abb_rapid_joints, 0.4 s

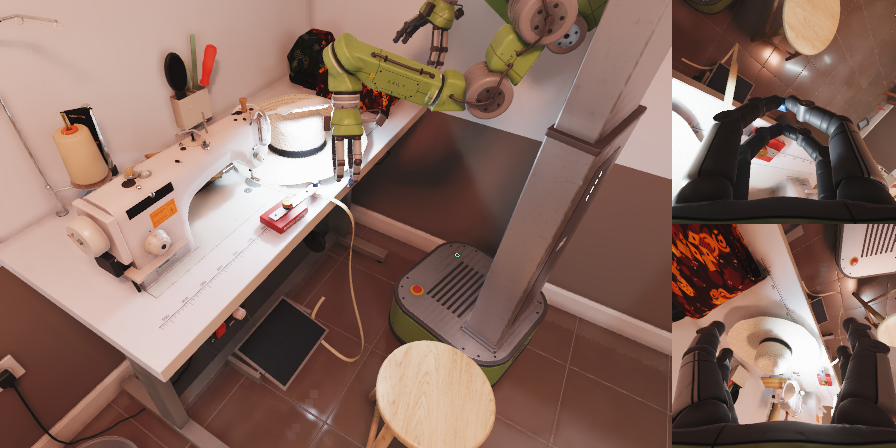R joints -38 -34 60 99 131 133 -2, 371 32 1008, 27 21 -94, -96 18 -23, 126, tips 18 -74 147, 18 74 147, -18 74 147, -18 -74 147. L joints 42 -26 33 99 101 140 41, 217 453 880, -31 24 -92, -75 53 40, 3, tips 19 8 145, 18 -10 146, -18 -6 145, -18 5 143. Torso joints 786. Base. Camera -317 1018 1455, 51 -52 -68, -69 -72 3
T_ROB_R: MoveAbsJ [-38.3,-33.7,60.1,98.9,130.9,133.2,-1.7], vmax, fine, tool0;
T_ROB_R: g_MoveTo 126.1;
T_ROB_R: Set_thumb [18.4,-73.9,146.7];
T_ROB_R: Set_index [18.4,73.7,146.7];
T_ROB_R: Set_middle [-18.4,73.7,146.7];
T_ROB_R: Set_ring [-18.4,-73.7,146.7];
T_ROB_L: MoveAbsJ [41.9,-25.5,33.4,98.6,101.4,140.3,40.8], vmax, fine, tool0;
T_ROB_L: g_MoveTo 2.9;
T_ROB_L: Set_thumb [18.7,8.5,145.5];
T_ROB_L: Set_index [18.4,-10.4,145.7];
T_ROB_L: Set_middle [-18.4,-6.5,144.8];
T_ROB_L: Set_ring [-18.4,4.7,143.4];
Set_torso [786.0];
Set_base [0.0,0.0,0.0];

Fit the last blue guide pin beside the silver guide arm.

T_ROB_R: Set_ring [-18.4,-73.6,146.7];
T_ROB_L: MoveAbsJ [33.2,-24.0,29.8,97.9,101.8,129.8,40.8], vmax, fine, tool0;
T_ROB_L: g_MoveTo 0.0;
T_ROB_L: Set_thumb [18.7,0.6,142.3];
T_ROB_L: Set_index [18.4,4.7,138.2];
T_ROB_L: Set_middle [-18.4,5.2,139.4];
T_ROB_L: Set_ring [-18.4,-4.5,139.1];
